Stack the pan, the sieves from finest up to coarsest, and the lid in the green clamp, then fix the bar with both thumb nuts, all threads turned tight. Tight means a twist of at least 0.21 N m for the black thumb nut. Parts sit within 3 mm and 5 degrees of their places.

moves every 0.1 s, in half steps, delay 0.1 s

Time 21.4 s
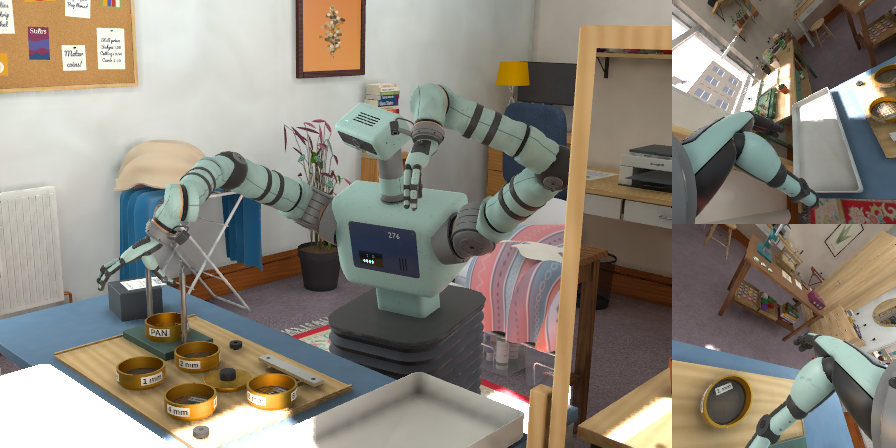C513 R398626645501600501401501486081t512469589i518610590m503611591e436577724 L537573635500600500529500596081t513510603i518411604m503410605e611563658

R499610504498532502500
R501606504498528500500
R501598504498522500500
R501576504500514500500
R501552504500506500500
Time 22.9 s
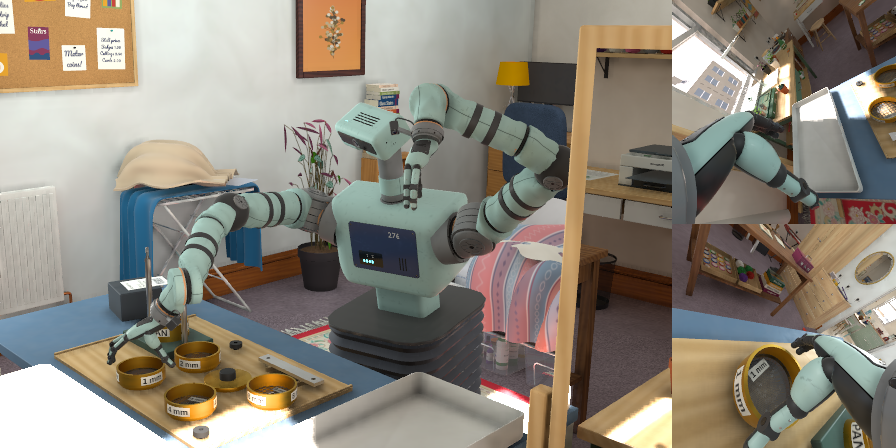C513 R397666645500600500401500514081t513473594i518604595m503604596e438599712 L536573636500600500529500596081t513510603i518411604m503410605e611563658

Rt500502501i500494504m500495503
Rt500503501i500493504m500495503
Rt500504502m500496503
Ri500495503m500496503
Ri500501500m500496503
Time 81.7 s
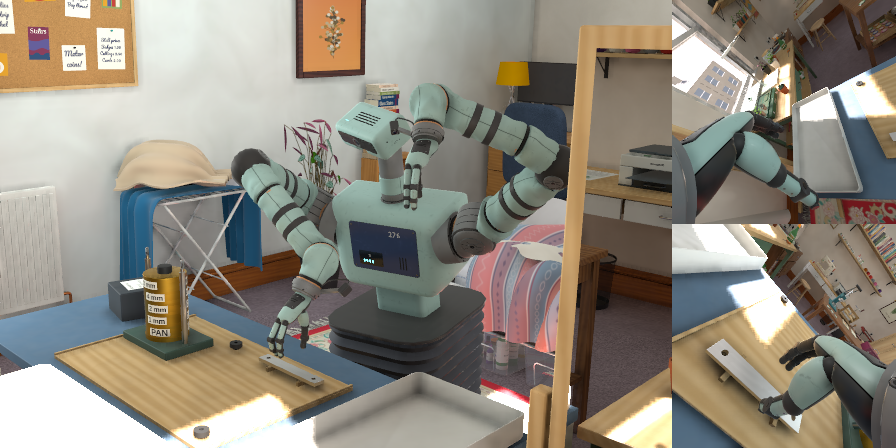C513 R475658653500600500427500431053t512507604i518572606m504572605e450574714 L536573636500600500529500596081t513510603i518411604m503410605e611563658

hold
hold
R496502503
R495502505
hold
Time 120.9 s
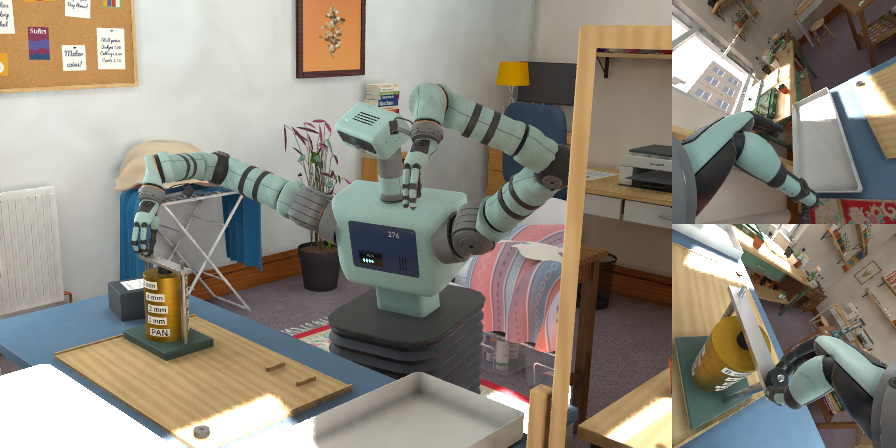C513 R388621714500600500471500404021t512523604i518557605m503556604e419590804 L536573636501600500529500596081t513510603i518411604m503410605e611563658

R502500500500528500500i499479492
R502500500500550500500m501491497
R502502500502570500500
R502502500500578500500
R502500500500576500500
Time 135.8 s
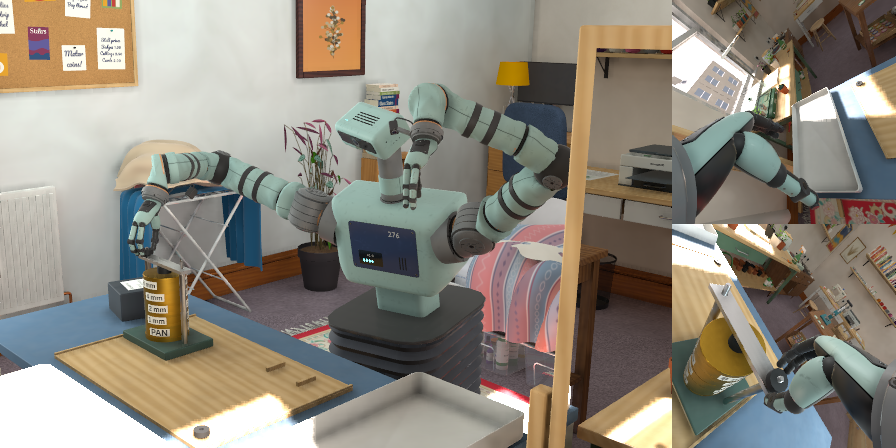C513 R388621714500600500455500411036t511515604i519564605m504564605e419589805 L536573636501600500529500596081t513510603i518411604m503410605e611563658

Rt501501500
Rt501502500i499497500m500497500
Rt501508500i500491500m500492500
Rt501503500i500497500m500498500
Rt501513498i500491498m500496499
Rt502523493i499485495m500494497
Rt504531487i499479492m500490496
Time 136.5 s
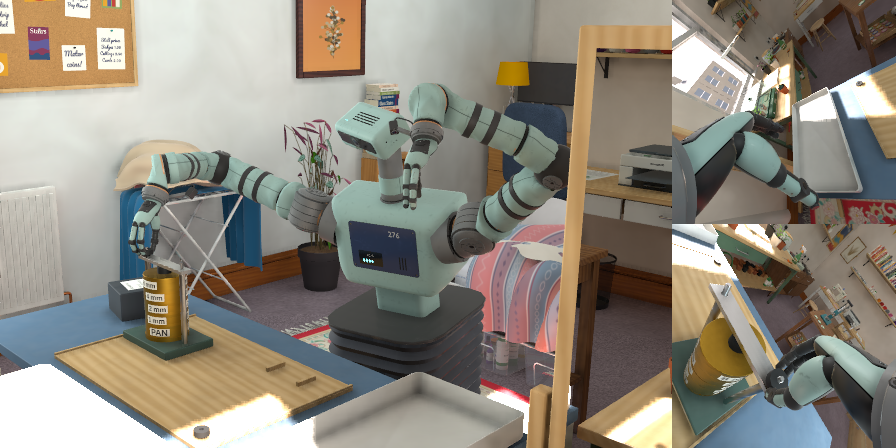C513 R388621714500600500455500411025t513520604i518558605m503559605e419589804 L536573636501600500529500596081t513510603i518411604m503410605e611563658

R502500502500502500500t504529488
R500500500500514500500t504530487i499479492m501489497
R500500500500528500500
R502502500500548500500
R502502502500566502500m500489496
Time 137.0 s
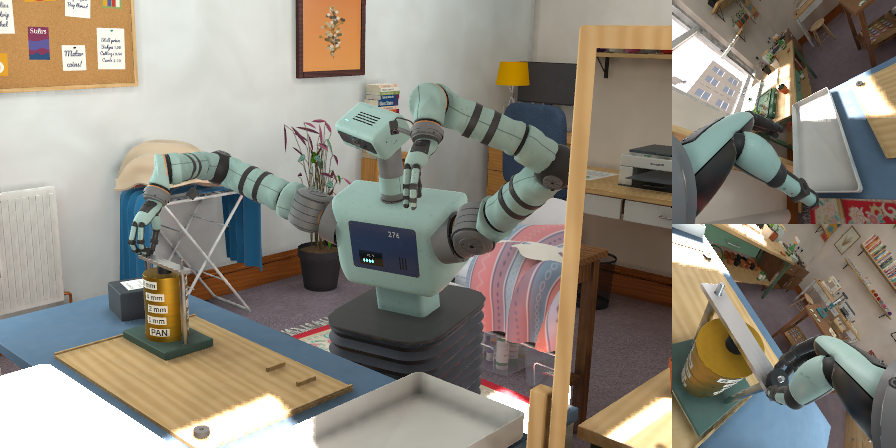C513 R388621714501600500446500416021t511523604i520555605m504557605e419589804 L536573636500600500529500596081t513510603i518411604m503410605e611563658

R500502502500572502500
R498500502500568500500t511529487
R500500502500544500500
Rt516529487
Rt518530487m500488495
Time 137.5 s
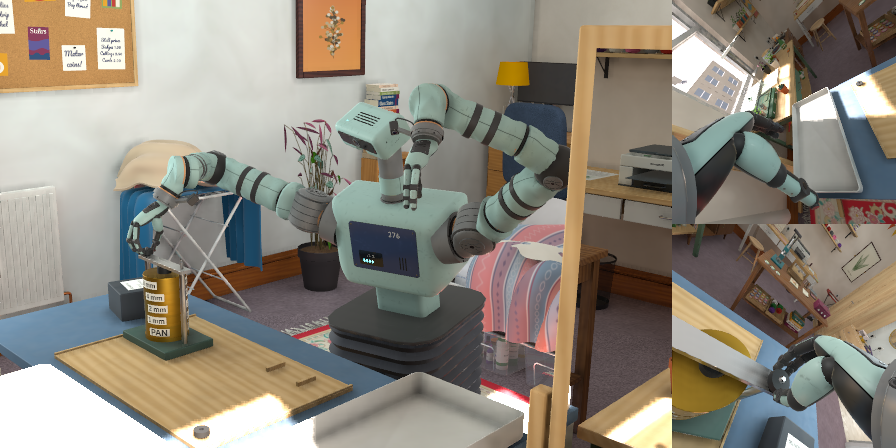C513 R388621713500600500409500458018t502525603i521553604m503557605e417589798 L536573635500600500529500596081t513510603i518411604m503410605e611563658

Rt519530487
R501500504500502500500t514523493i496486495m500491497
Rt505508498i498495498m500497499
R501498504t499500500i500501500m500501500
Rt500499500i501501500m500501500
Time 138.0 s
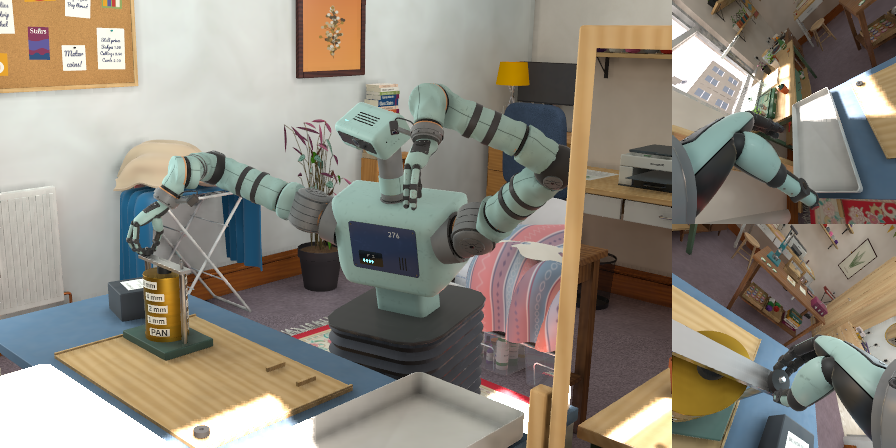C513 R388621713500600500409500459019t502524603i521554605m503558605e417588798 L536573636500600500529500596081t513510603i518411604m503410605e611563658

Rt501499500i501502500m500502500
Rt501498500i500502500m500503500
R502498502t502493500i500505500m500506500
R502480502t506493501i498508500
R502458502t507494501i497507500m500502500
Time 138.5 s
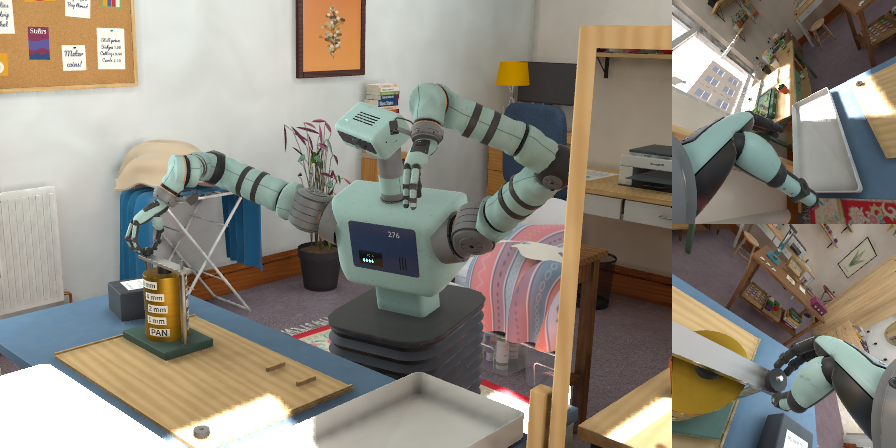C513 R388620714500600500409500459029t503519603i522559605m503563605e417588798 L536573636501600500529500596081t513510603i518411604m503410605e611563658

R502438502t507497501i497503500
R502428502t505499501
R502438500
R502458500i499500500
R502480502
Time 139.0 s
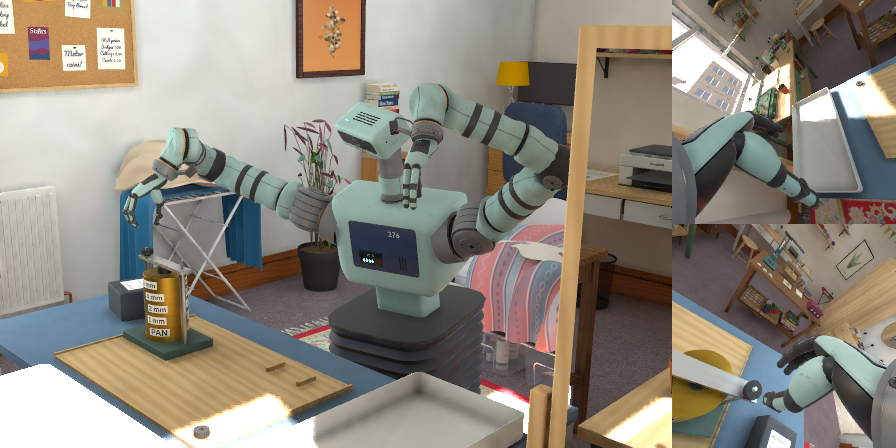C513 R388603714500600500409500459036t512515604i518563605m503563605e416586794 L536573636500600500529500596081t513510603i518411604m503410605e611563658

Rt501500500
hold
hold
B501504500
B505514500
B509527500
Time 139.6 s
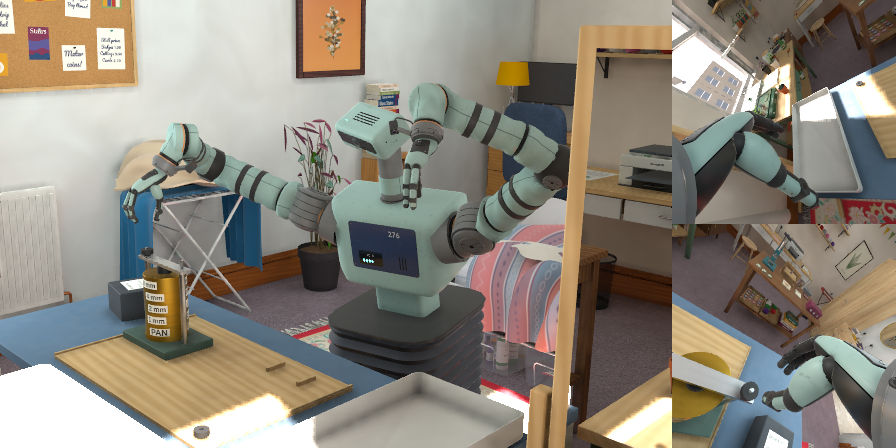C513 R388602714500600500409500459036t513515605i518563605m503563605e417586793 L536573636501600500529500596081t513510603i518411604m503410605e611563657

R510498490 B513539500
B516549500
B517553500
B517552501
B516547501
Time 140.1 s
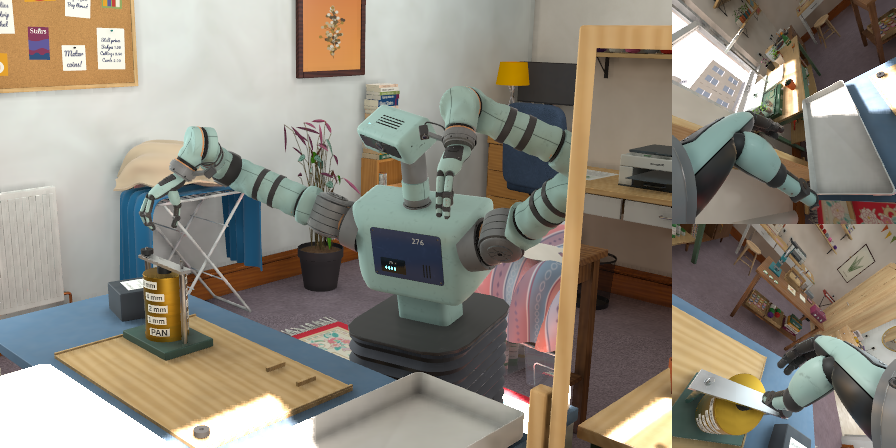C513 R404601694500600501409500459036t513515605i518563605m503563605e431585775 L552573616500600500529500596081t513510603i518411604m503410605e626563639

B513539500
B508526500
B504512500
hold
hold
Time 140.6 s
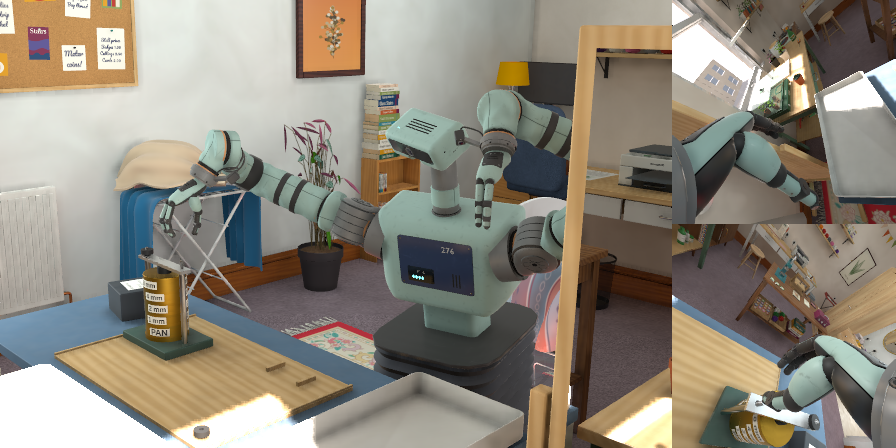C513 R416601679500600501409500459036t513515605i518563605m503563605e443586761 L565573602500600500529500596081t513510603i518411604m503410605e638563625

hold
hold
hold
hold
hold
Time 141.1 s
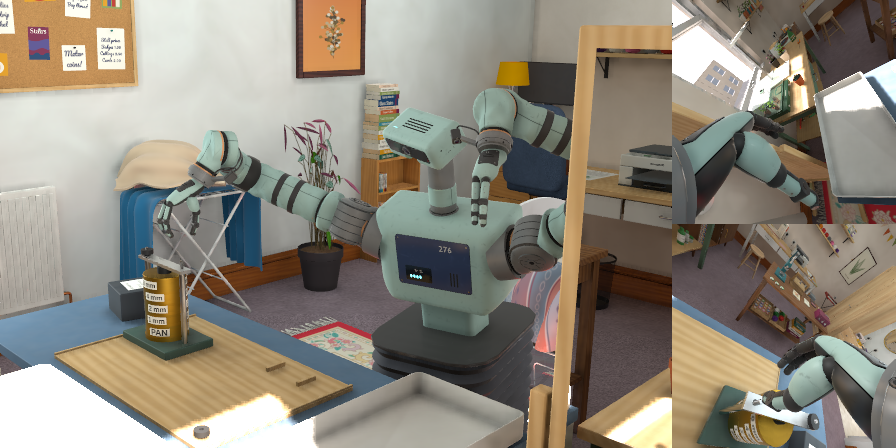C513 R415601680500600500409500459036t513515605i518563605m503563605e443586760 L563573603501600500529500596081t513510603i518411604m503410605e638563625

hold
hold
R507496482500494500500t500498500i500502500m500503500
R513494461500488500500t500492500i500508500m500508500
R519514438500480500500t500491500i500509500m500509500
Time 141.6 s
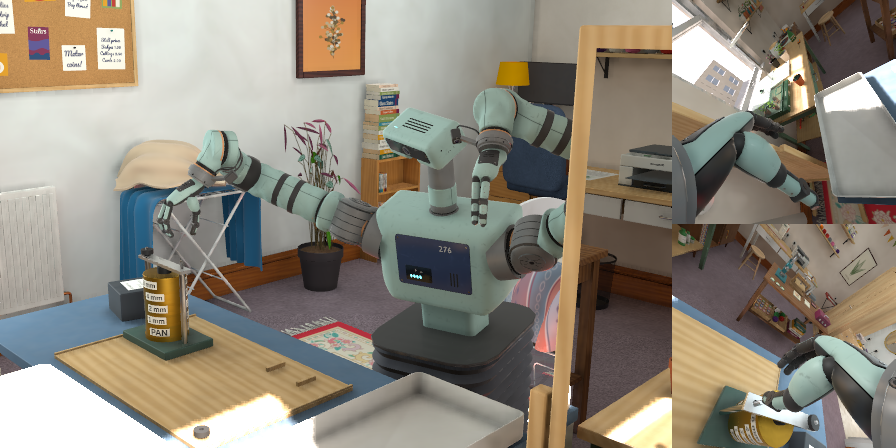C513 R415601679500600500410500457037t513515605i518564605m503564605e443585759 L563573603501600500529500596081t513510603i518411604m503410605e638563625

R522540419500474500500
R523552413498472500500
R525554412498472500500
R525556414498472500500
R525556412498472500500
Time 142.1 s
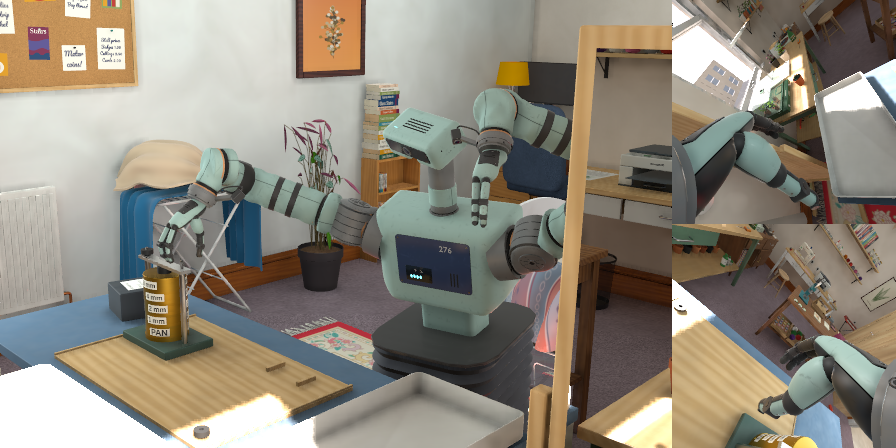C513 R420610657500600501422501438054t512506605i518573605m503573605e439587745 L563573603501600500529500596081t513510603i518411604m503410605e638563625

R525556412498472500500
R525556412498472500500
R525558412498472500500
R525556412498472500500
R525556412496472501500
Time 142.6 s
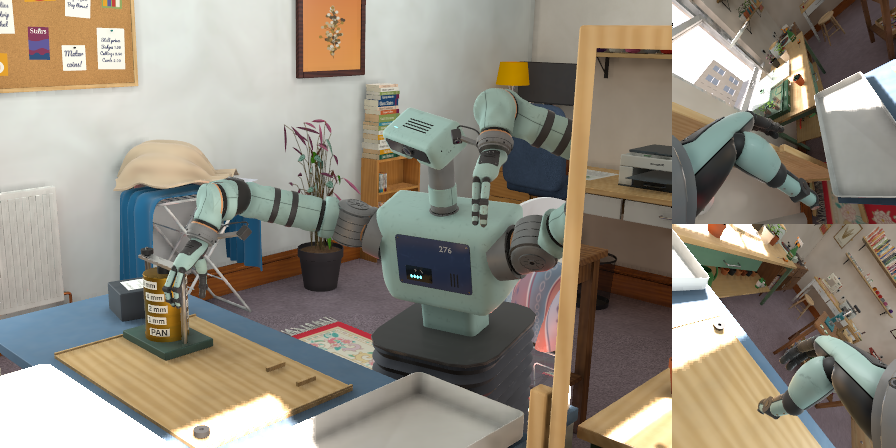C513 R426626633501600502441502419054t512506605i518573605m503573605e438594725 L563573603500600500529500596081t513510603i518411604m503410605e638563625

R525556412496472503500
R525556412498472502500e527530416
R525556412498472500500
R523556413496472501500
R523556413496472501500
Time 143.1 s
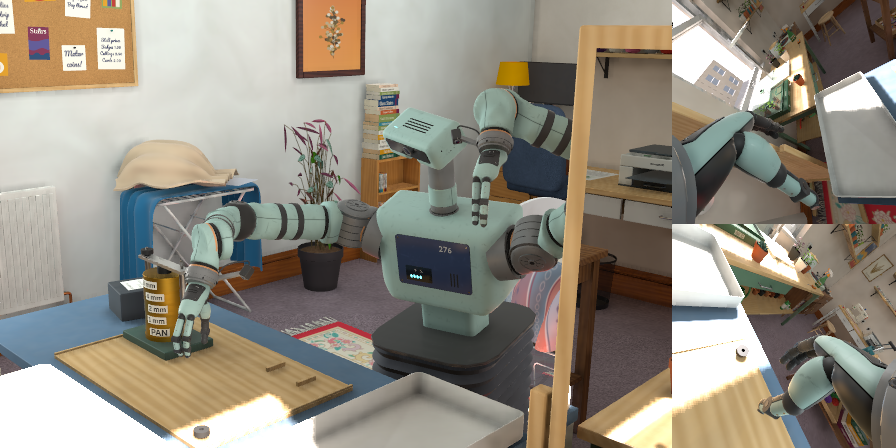C513 R433640608500600501465501406054t512506605i518573605m503573605e444604703 L563573603500600500529500596081t513510603i518411604m503410605e638563625

R522558419498474500500
R520562431498478502500
R513556459496486503500
R507546484
R502526500498498502500
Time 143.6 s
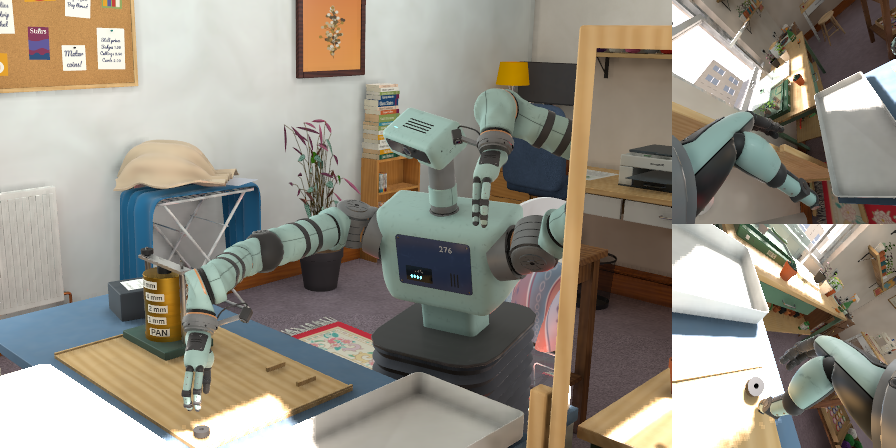C513 R438656588501600501486501401054t512506605i518573605m503573605e460615681 L563573602500600500529500596081t513510603i518411604m503410605e638563625

hold
hold
hold
hold
hold
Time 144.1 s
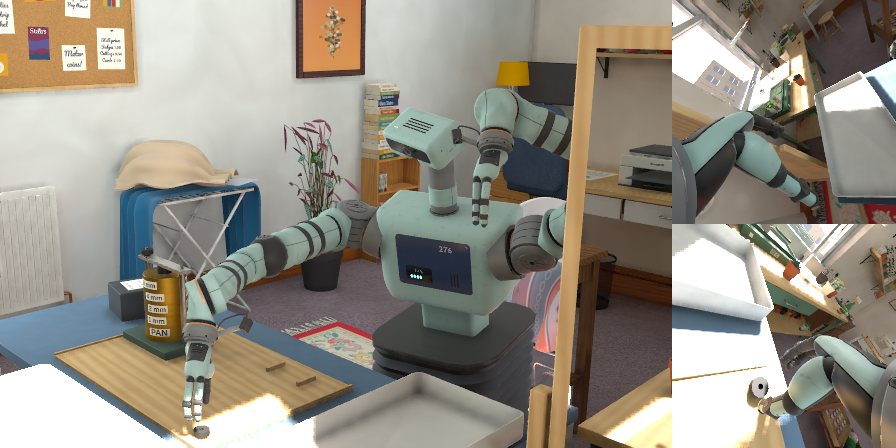C513 R438659587500600500487500401054t512506605i518573605m503573605e462617680 L563573603500600500529500596081t513510603i518411604m503410605e638563625

R501502506
R501500508
hold
hold
hold
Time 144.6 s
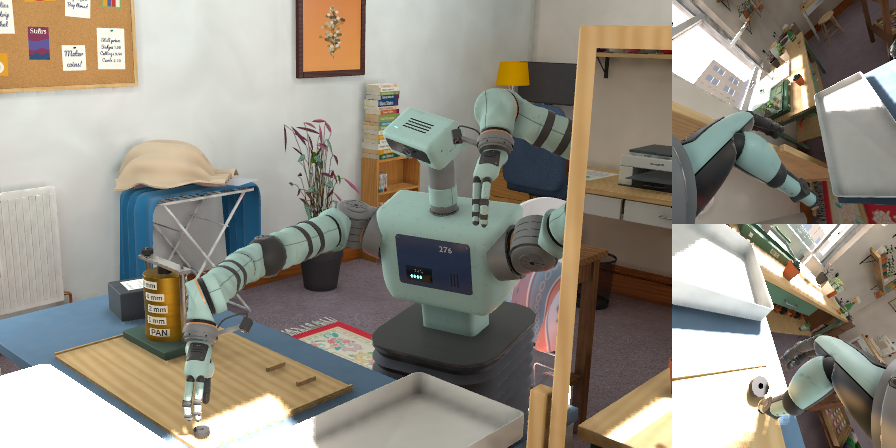C513 R438659587500600500487500401054t512506605i518573605m503573605e461617681 L563573603500600500529500596081t513510603i518411604m503410605e638563625

R503516506t500506500i500494500m500495500
R503532506
R503538504i500494500m500495500
R503538504t500505500i500495500m500495500
R503536504500502500500t500504500i500495500m500495500
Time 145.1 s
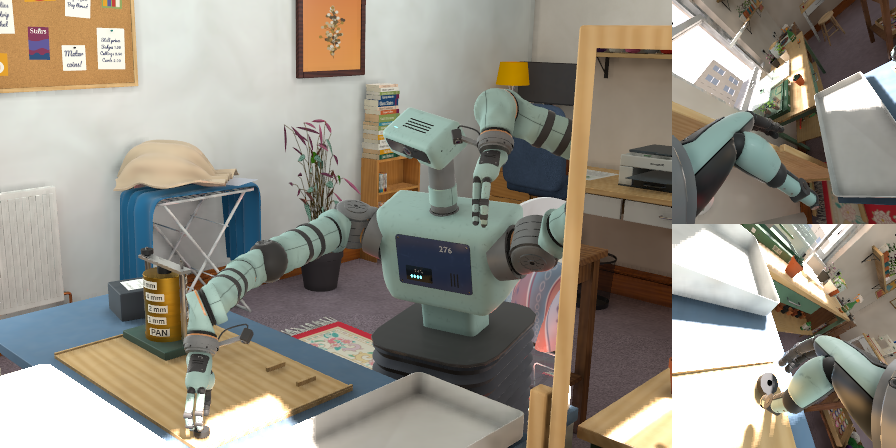C513 R438666587500600500487500401043t513511605i518567605m503568605e462620681 L563573603500600500529500596081t513510603i518411604m503410605e638563625

R503528504t500504500i500495500m500495500
R503516506t500504500i500496500m500495500
Rt500504500i500496500m500495500
Rt500504500i500496500m500495500
R503500504t500504500i500496500m500495500
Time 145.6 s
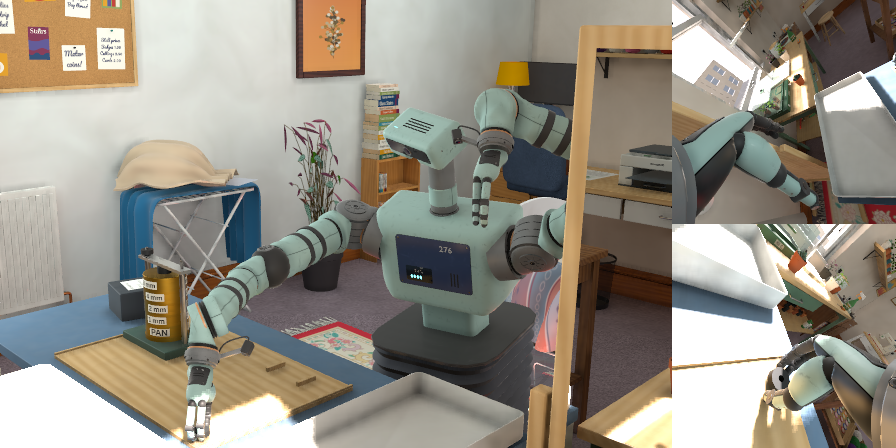C513 R438671587500600500486500401030t513517605i518560605m503560605e463623680 L563573603500600500529500596081t513510603i518411604m503410605e638563625

Rt500505500i500496500m500495500
Rt500505500i500496500m500495500
Rt500500499i500496500m500499500
Rt500508498i500497499m500498499
Rt501516496i500493498m500495498
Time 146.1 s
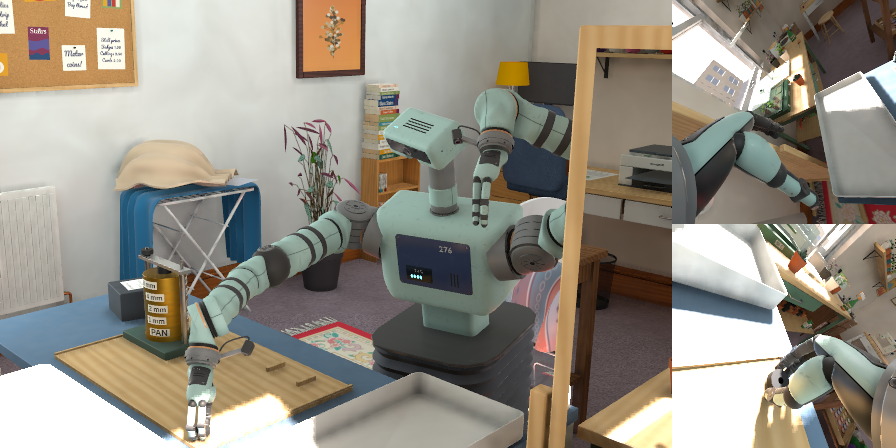C513 R438671587500600500486500401024t513519605i518556605m503556606e463623680 L563573603500600500529500596081t513510603i518411604m503410605e638563625

Rt502522493i499489496m500493497
Rt502520494
Rt502520494i499488496m501491497
Rt501519494
hold
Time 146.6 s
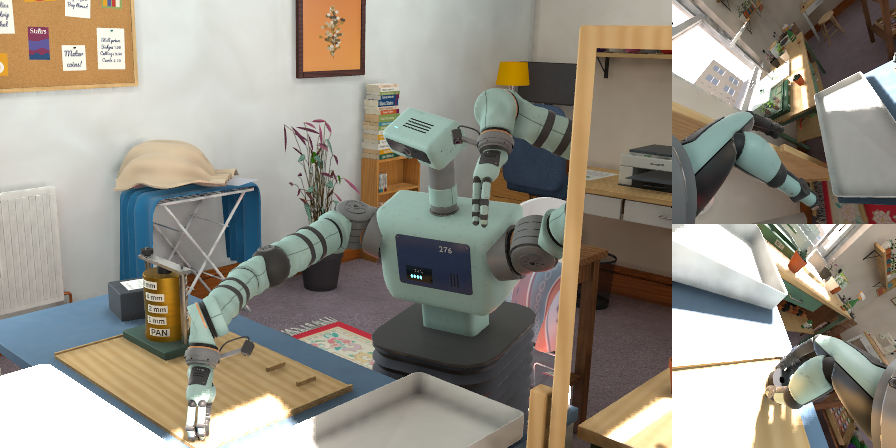C513 R438671587500600500486500401021t513522604i517555605m503556605e463623680 L563573603500600500529500596081t513510603i518411604m503410605e638563625

R501496506
R501476506
R503454506
R502430510
R498414521e475446517
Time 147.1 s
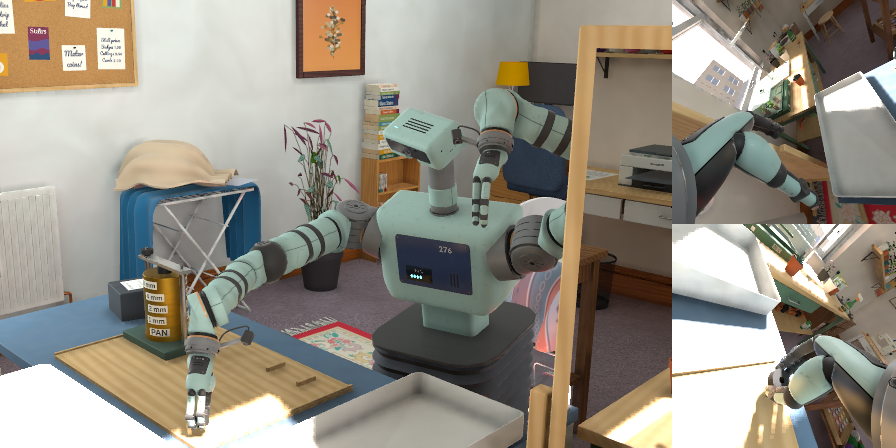C513 R438664587500600500486500401021t513522604i517555605m503556606e462620681 L563573603500600500529500596081t513510603i518411604m503410605e638563625

R492416544
R486428568
R482438581500498498500
R479442585
R479444587
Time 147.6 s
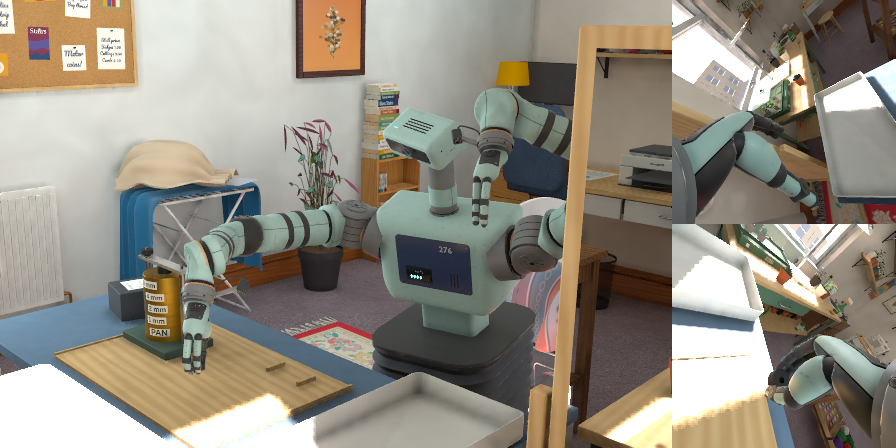C513 R434643602499600499486499401021t513522604i517555605m503556606e447609696 L563573603500600500529500596081t513510603i518411604m503410605e638563625

R481446587
R481444585
R479444585
R479444585
R481446585
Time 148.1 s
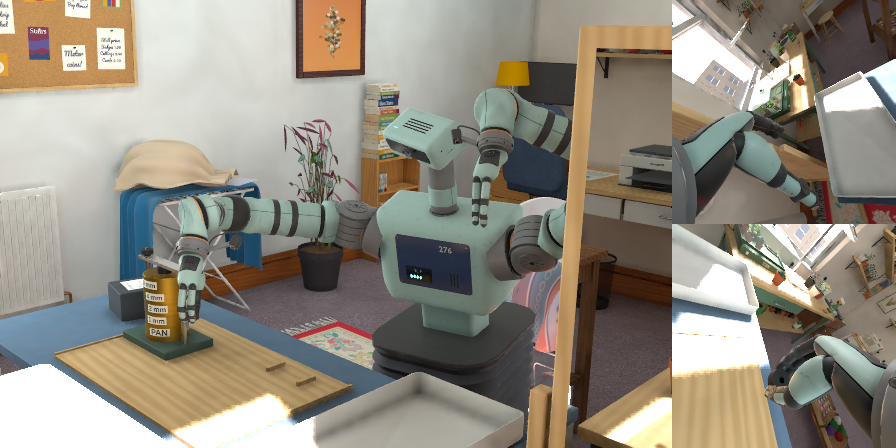C513 R429627625499600499486499401021t513522604i517555605m503556606e438602719 L563573603500600500529500596081t513510603i518411604m503410605e638563625

R481446585
R479448587
R480454591
R478460593
R477470596502498498500
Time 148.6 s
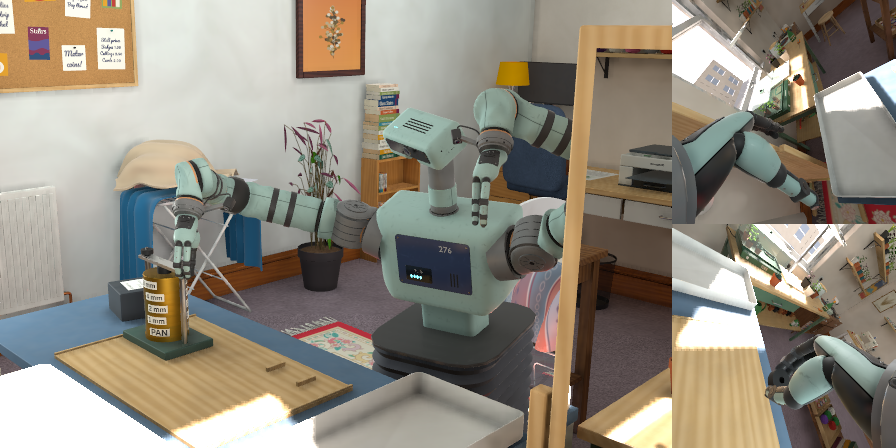C513 R423613649500600499486499401021t513522604i517555605m503556606e436595739 L563573603500600500529500596081t513510603i518411604m503410605e638563625

R477480598
R476490600
R476496602t500519494
R479506597
R481514587
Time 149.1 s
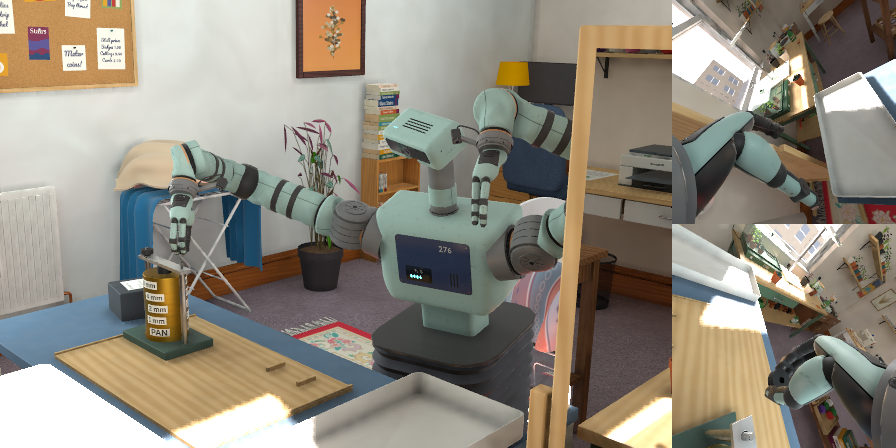C513 R416609676500600499487499401021t513522604i517555605m503556606e441591762 L563573603500600500529500596081t513510603i518411604m503410605e638563625

R487522561
R492528534
R499520514
R501508504
hold
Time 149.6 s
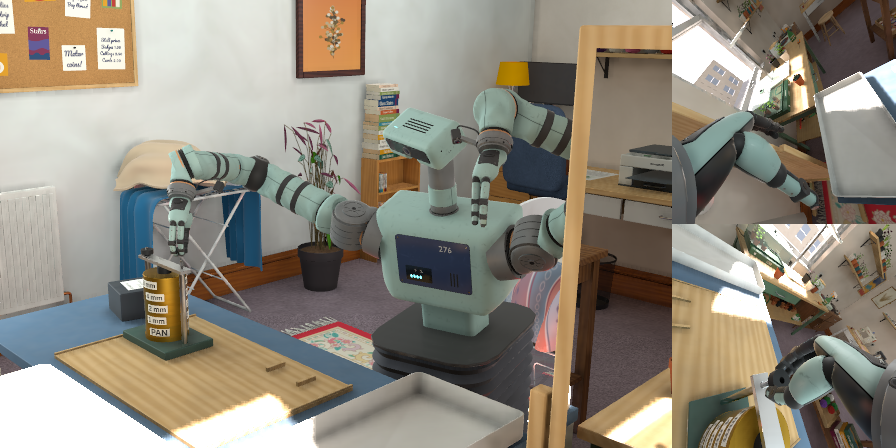C513 R413614687501600500487500401021t513522604i517555605m503556606e448588773 L563573603501600500529500596081t513510603i518411604m503410605e638563625

hold
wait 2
R504502499
hold
R504502499
hold
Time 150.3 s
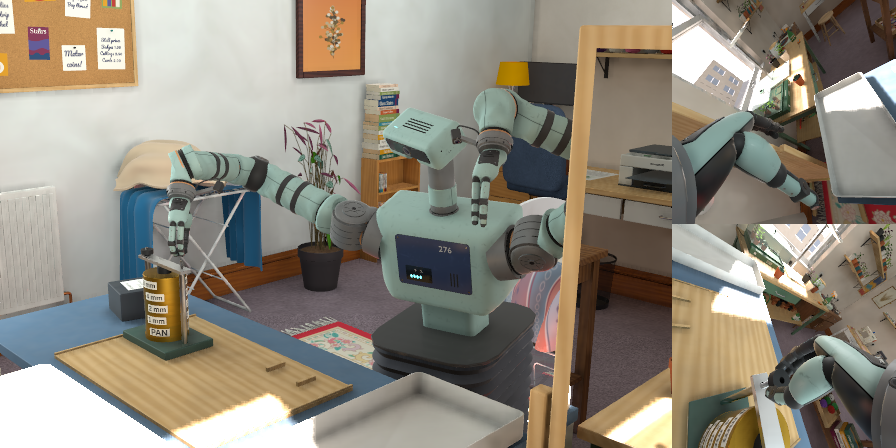C513 R413614687501600500487500401021t513522604i517555605m503556606e448588773 L563573603501600500529500596081t513510603i518411604m503410605e638563625

hold
hold
R504508501498498502500
R506514499
R504514501
R502510502
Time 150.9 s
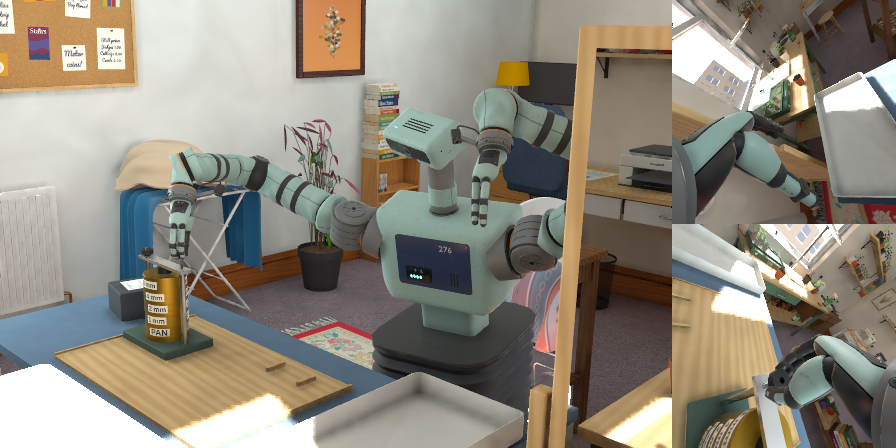C513 R414615687500600499488499401021t513522604i517555605m503556606e448588774 L563573603501600500529500596081t513510603i518411604m503410605e638563625

R502508502
R504508501
R502508502
R502506502
Rm500490496
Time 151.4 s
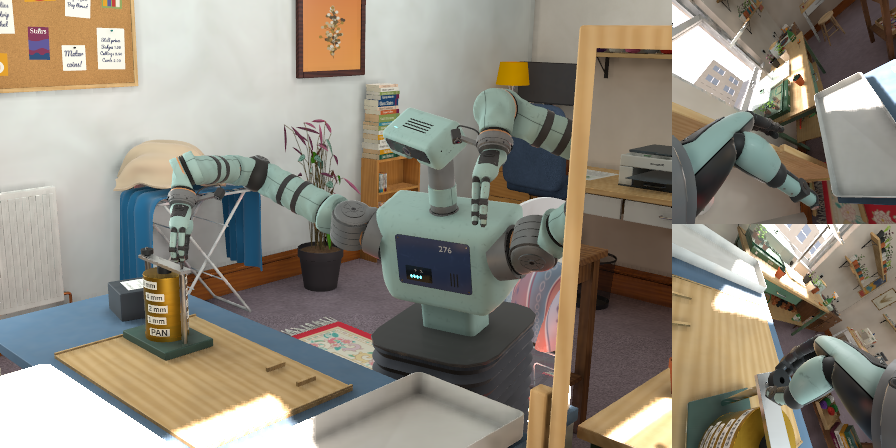C513 R413617687500600499488499401021t512522604i517555605m503556606e448588774 L563573603501600500529500596081t513510603i518411604m503410605e638563625

hold
hold
R502508502
R502514502
R504516501
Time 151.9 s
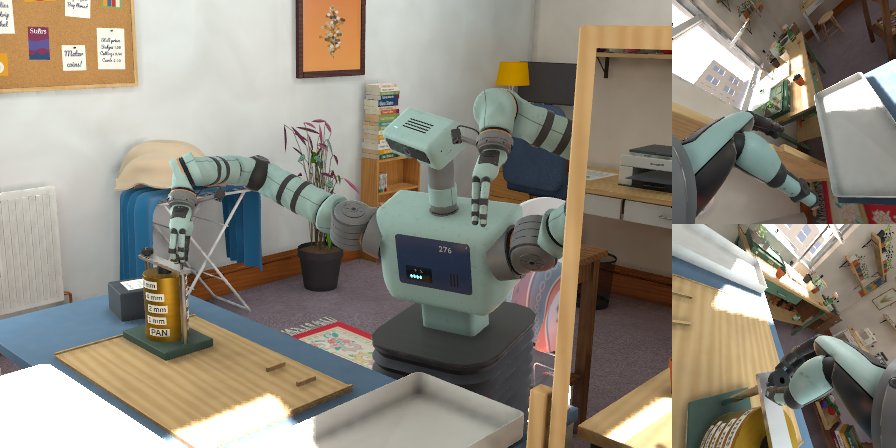C513 R413618687500600500488500401021t512522604i517555605m502555605e448588774 L563573603501600500529500596081t513510603i518411604m503410605e638563625

R504514501500502500500
R502508502500514500500
R502504502500528500500
R502502502500540500500
R502502502500548500500
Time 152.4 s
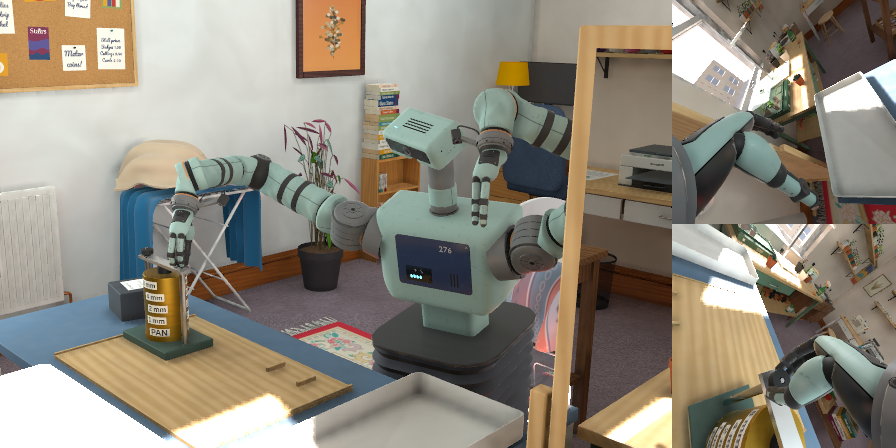C513 R414620686500600500474500404021t512522604i517555605m502556605e449587775 L563573603500600500529500596081t513510603i518411604m503410605e638563625

R502502502500550500500
R502502502500552500500
R502502502500554500500
R502502502500554500500
R503502504500552502500
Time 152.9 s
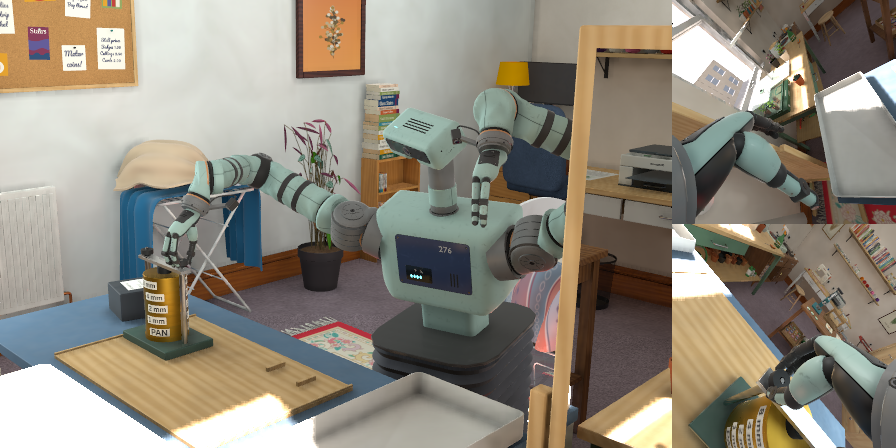C513 R413620686500600500431500427021t512522604i517555605m502556605e450586775 L563573603501600500529500596081t513510603i518411604m503410605e638563625

R503502504500552502500
R502502502500552500500
R503502504500552500500
R503502504500554500500e476512456
R503502504502554500500
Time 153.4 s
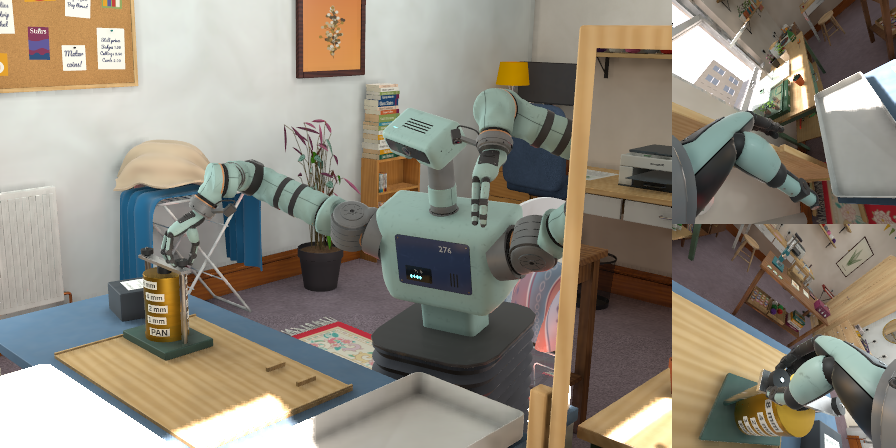C513 R413620686500600500405500469021t512522604i517555605m502556605e445590769 L563573603501600500529500596081t513510603i518411604m503410605e638563625

R503502504502552500500
R503502504500548500500
R505502503500530502500
R505502503
R505502503502502500500
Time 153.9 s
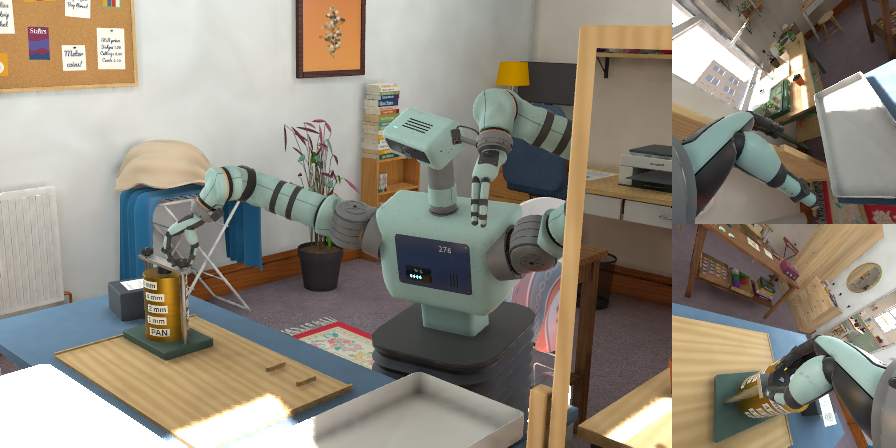C513 R413620686499600500400499507021t512522604i517555605m502556605e440592760 L563573603501600500529500596081t513510603i518411604m503410605e638563625

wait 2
R505500503t501514497i500491498m501492497
Rt500505499i500497499m500497499
Rt500499500i500501500m500501500
Rt500499500m500501500
Rt500498500i500501500m500502500
R503502504500498500500t500498500i500502500m500502500
R503504506500492500500t500494500i499505500m500506500
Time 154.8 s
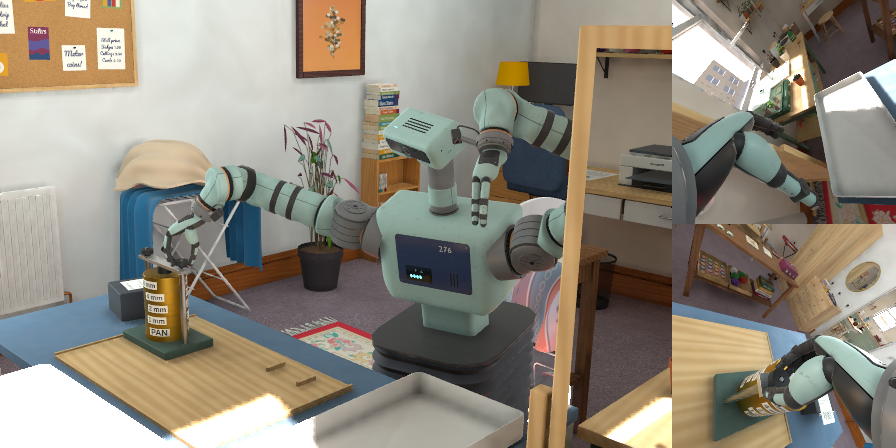C513 R413620686500600500400500507025t513520604i518558605m503558606e440592759 L563573603501600500529500596081t513510603i518411604m503410605e638563625

R503502506500484500500t500490500i499513500m500511500
R501500504500476500500t500485500i499520499m501515499
R501502504500468500500t500483500i500519500m501516500
R500502502500446500500t500487500i501511500m501512500
R502502502500424498500t500492500m500507500
